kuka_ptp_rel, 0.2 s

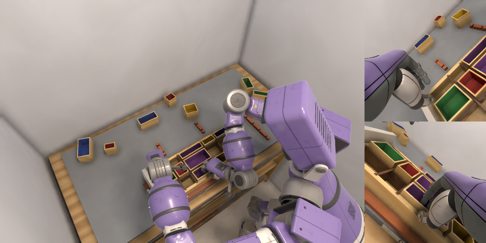R joints 129 -1 -114 127 56 -108 147, 388 30 81, 22 -9 -97, 93 -28 24, 13, tips 17 38 122, 22 69 124, 4 63 122, -10 40 67. L joints 131 51 -97 98 96 -54 3, 569 140 185, 0 0 -100, -71 71 0, 20, tips 14 -29 124, 21 -66 126, 4 -62 126, -10 -40 66. Torso joints 391. Base. Camera 299 485 1104, 26 -52 -81, -90 -44 0

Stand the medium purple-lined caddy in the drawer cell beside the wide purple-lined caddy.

R: PTP_REL {A1 1.13, A2 0.59, A3 1.82, A4 0.79, A5 1.45, A6 -0.71, A7 -0.73}
R: GRIP(19.1)
R: SET_thumb({thumb_x -1.5, thumb_y -2.8, thumb_z 0.8})
R: SET_index({index_x 0.7, index_y -5.9, index_z 0.9})
R: SET_middle({middle_x 0.8, middle_y -1.1, middle_z 1.5})
L: PTP_REL {A1 0.09, A2 0.12, A3 0.00, A4 0.27, A5 -0.10, A6 -0.01, A7 0.18}
L: GRIP(19.3)
